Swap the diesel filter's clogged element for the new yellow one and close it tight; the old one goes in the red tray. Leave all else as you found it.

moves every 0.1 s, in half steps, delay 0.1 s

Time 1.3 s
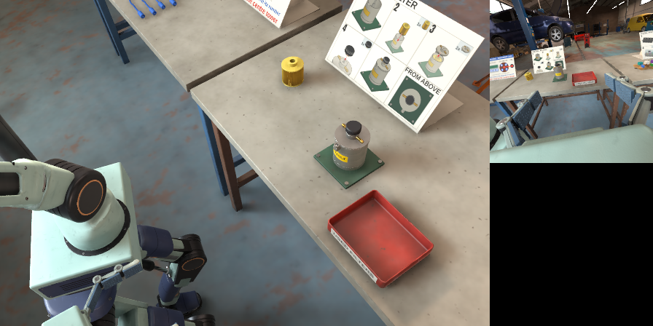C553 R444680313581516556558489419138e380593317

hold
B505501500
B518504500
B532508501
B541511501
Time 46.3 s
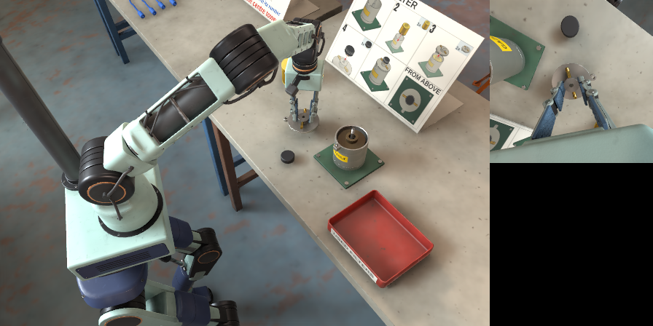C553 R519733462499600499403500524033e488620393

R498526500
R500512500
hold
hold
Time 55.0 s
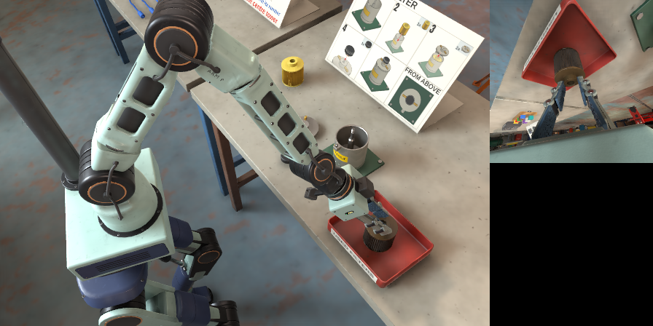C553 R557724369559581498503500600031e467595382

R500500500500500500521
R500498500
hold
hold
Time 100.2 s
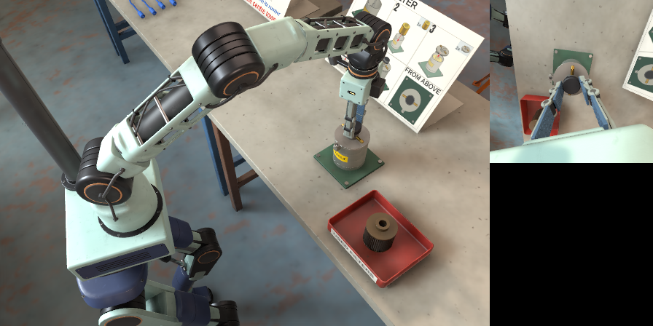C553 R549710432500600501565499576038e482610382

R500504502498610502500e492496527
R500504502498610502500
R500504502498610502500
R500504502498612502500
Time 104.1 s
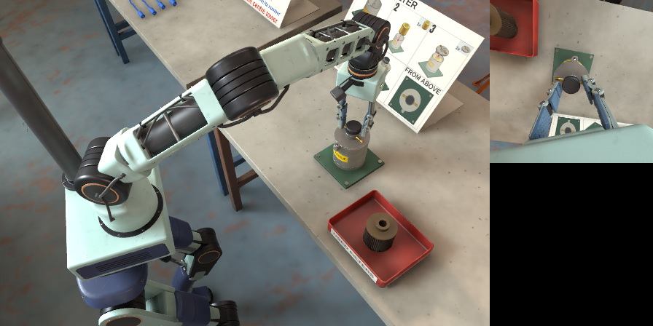C553 R549710432500600500406501535049e488618372

R500500500500390502500
R500500502502390500500
R500500500502390500500e513524478
R500500498500390500500
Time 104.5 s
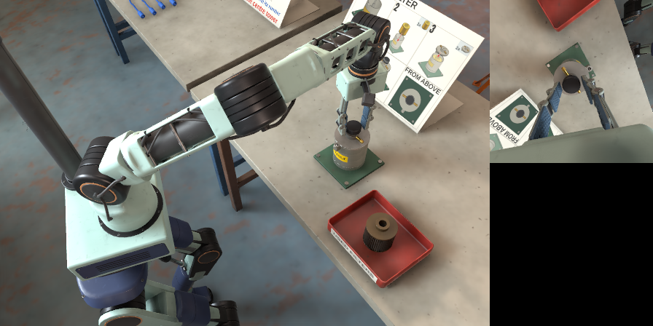C553 R549710432500600500407500463049e490621369

R500500500500390500500
R500500500500390500500e511524484
R500502500500390500500
R500502500500390500500
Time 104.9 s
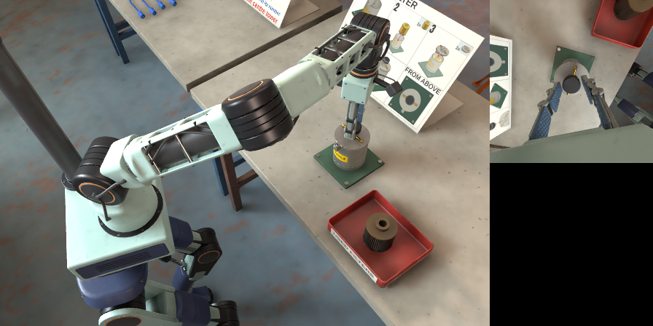C553 R549710432500600500474500403049e494627364

R500500500500388500500e511524488
R500498500500392500500
R500500500500398500500
R500500500500412500500e511528488
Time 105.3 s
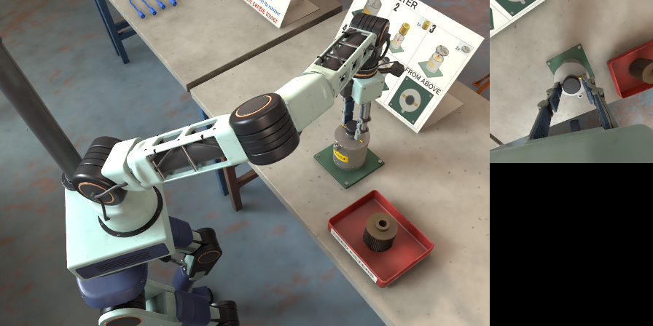C553 R549710432500600500545500411049e495631362

R500500500500448500500
R500502498500482502500
hold
R500500502500500500460
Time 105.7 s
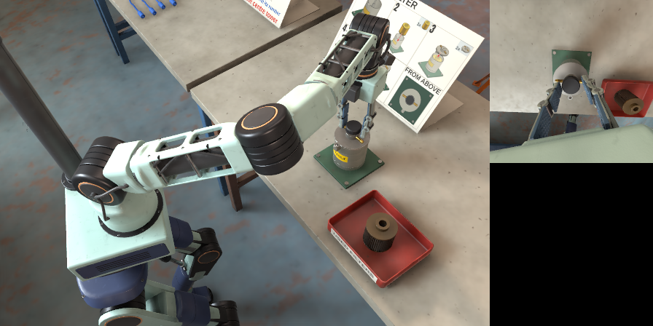C553 R549710431500600500578500437049e497635361

R500500500500500500460
R500500500500500500460
R500500500500500500460
hold
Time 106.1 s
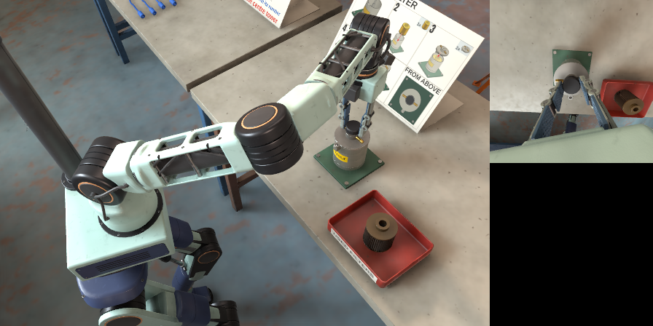C553 R549710431500600500578500438039e497635361

hold
R500500500500508500500
R500500500500538500500
R500500500500572500500e495490503
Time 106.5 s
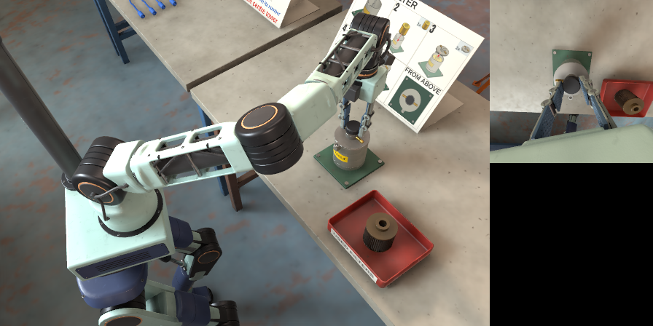C553 R549710431500600500574500433038e496634361

R500500500500596500500
R500500500500608500500
R500502500500610500500e492480509
R500502502500610500500
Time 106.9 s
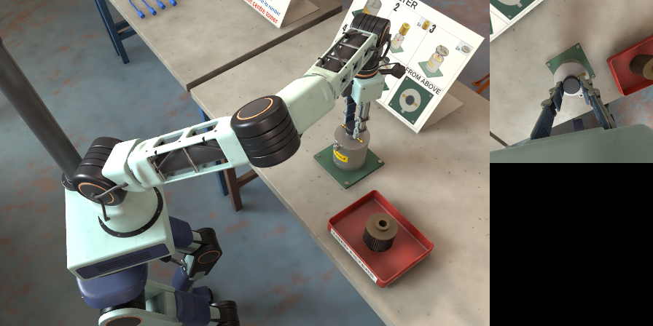C553 R549710431500600500511500401038e495630363

R500502502498610500500
R500502502498610500500e491480512
R500502502498612500500
R500502502498612500500
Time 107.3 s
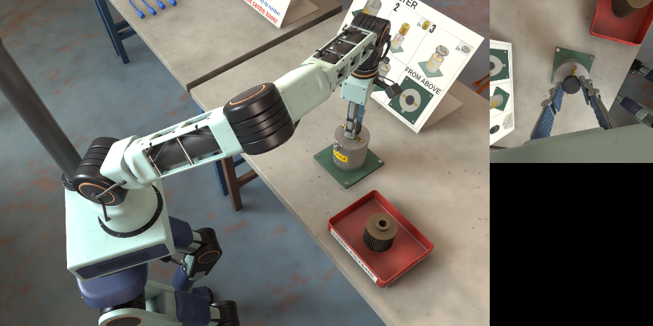C553 R549710431500600500442500418038e493626365

R500502502498610500500e488478518
R500502502498610500500
R500502502500612500500
R500502502500612500500e490482520
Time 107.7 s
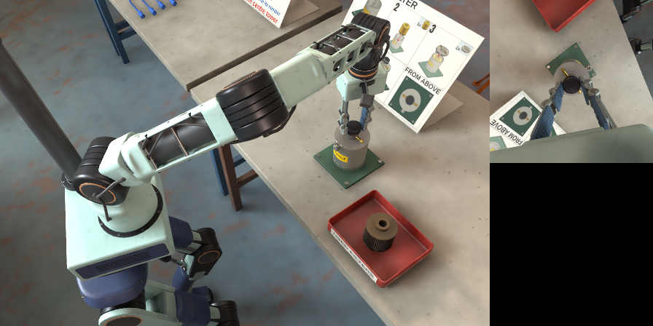C553 R549710431500600500400500498038e490620370

R500502502498612500500
R500502502498610500500
R500502502500610500500e490484520
R500502502500610500500
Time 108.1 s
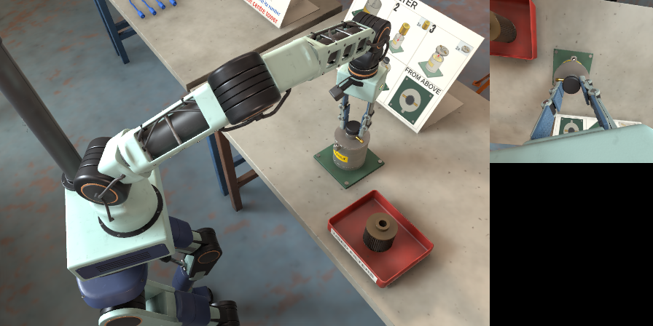C553 R549710432500600500432500573038e487616374

R500504502498610500500
R500504502498610500500
R500504502498610500500e490488520
R500504502498610500500
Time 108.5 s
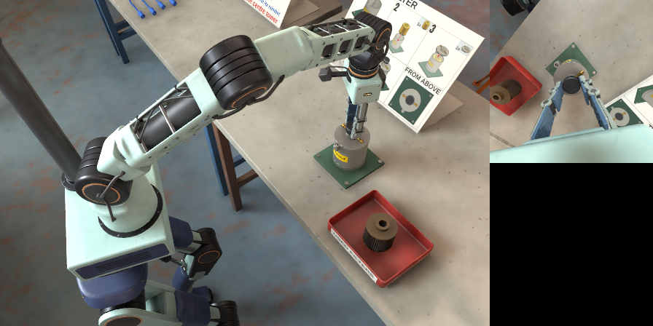C553 R549710432500600500498500600038e485613378

R500504502498610500500
R500504502498612500500
R500504502498610500500e488492526
R500504502498610500500
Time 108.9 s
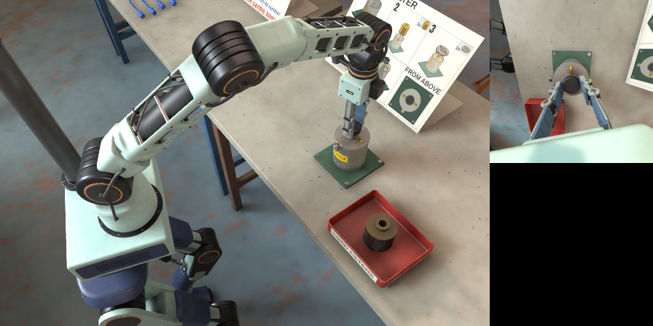C553 R549710432500600501573499568038e482610383

R500504502498610502500
R500504502498610502500
R500504502498610502500e491496525
R500504502498610500500
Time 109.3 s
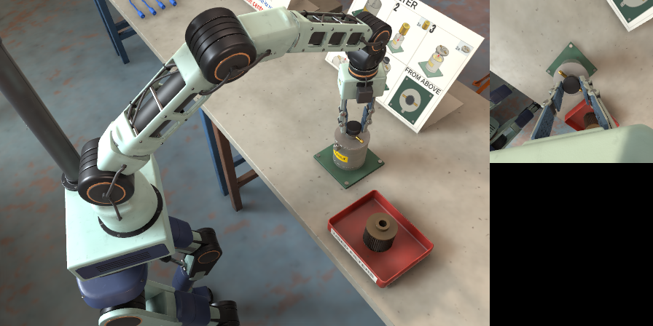C553 R549710432500600501598500483038e479608390

R500504500498604500500
R498504500500592502500
R498504500500558502500e491498525
hold
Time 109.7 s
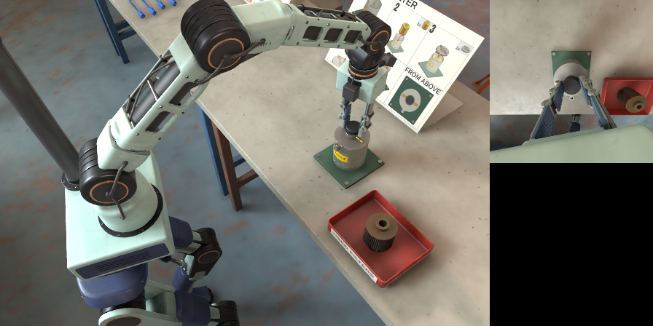C553 R549710432500600501566500425038e477607395

hold
hold
R500502502498504500537
hold
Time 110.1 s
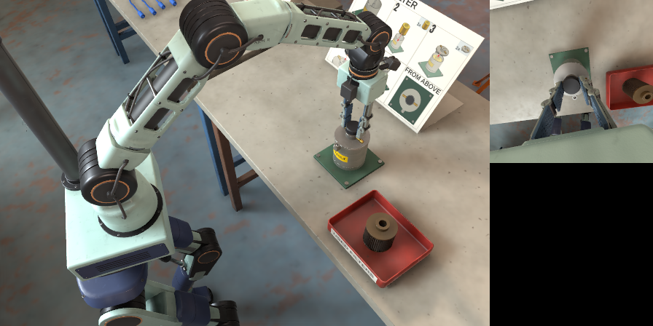C553 R549710432500600501563500422038e476607396

R500502500
R500500498500502500500
hold
hold
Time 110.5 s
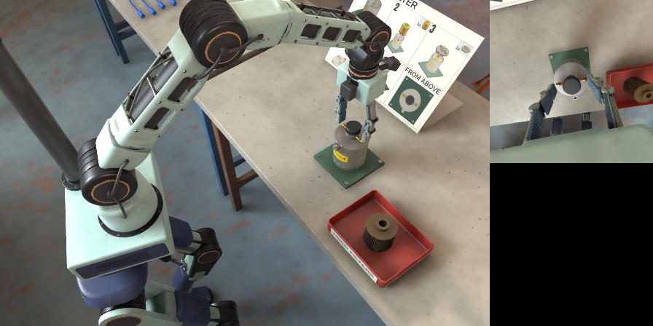C553 R549711432500600500561500421075e476607396

R500494500500500500540
R500480500500500500540e490494510
R500460500500500500540e483488511
R500440500500500500540
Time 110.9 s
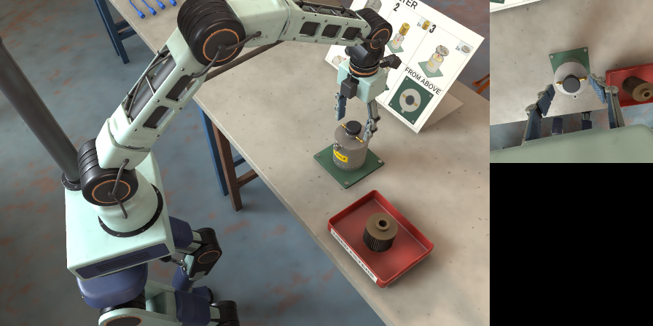C553 R549706432500600500561500421095e474606397

R502430498500500500540
R500428500500500500529
R500438500
R500456500
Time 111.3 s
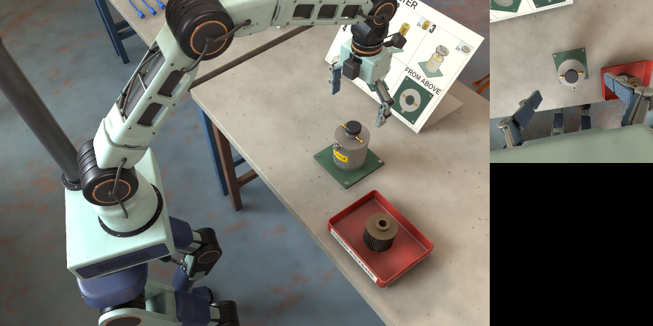C553 R549693432500600501561500421138e471602396

R502476500
hold
R500500500
hold
